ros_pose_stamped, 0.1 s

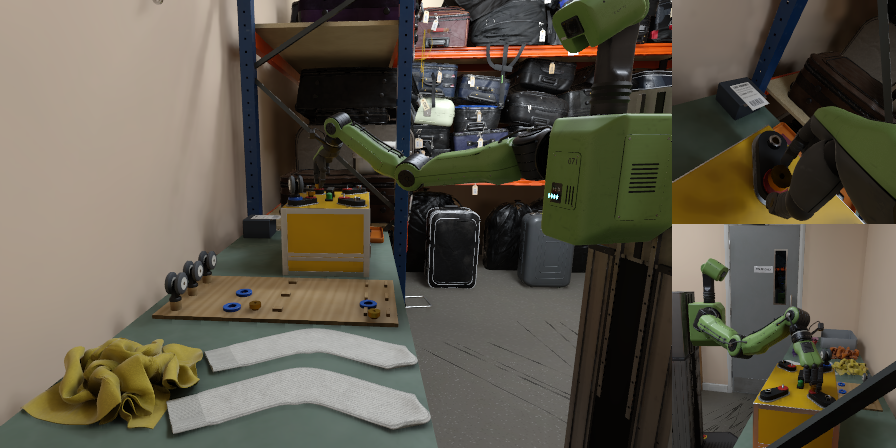R 524 -683 237, 10 1 -99, 14 -99 0, 20, tips 15 22 124, 15 71 125, 6 43 74, -10 40 66. Base. Camera 704 723 391, -16 -97 -20, -99 17 0
pose: {position: {x: 0.5245, y: -0.6834, z: 0.2369}, orientation: {x: -0.996, y: -0.069, z: -0.052, w: 0.004}}
gripper: {position: 0.0201}
thumb: {thumb_x: 0.0146, thumb_y: 0.0221, thumb_z: 0.1242}
index: {index_x: 0.0150, index_y: 0.0714, index_z: 0.1254}
middle: {middle_x: 0.0063, middle_y: 0.0429, middle_z: 0.0737}
ring: {ring_x: -0.0099, ring_y: 0.0405, ring_z: 0.0657}
base: {forward: 0.0000, left: 0.0000, turn_left: 0.000}

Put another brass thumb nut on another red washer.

pose: {position: {x: 0.5246, y: -0.6835, z: 0.2408}, orientation: {x: -0.996, y: -0.069, z: -0.054, w: 0.004}}
gripper: {position: 0.0198}
thumb: {thumb_x: 0.0150, thumb_y: 0.0215, thumb_z: 0.1242}
index: {index_x: 0.0148, index_y: 0.0709, index_z: 0.1254}
middle: {middle_x: 0.0066, middle_y: 0.0431, middle_z: 0.0742}
ring: {ring_x: -0.0099, ring_y: 0.0406, ring_z: 0.0655}
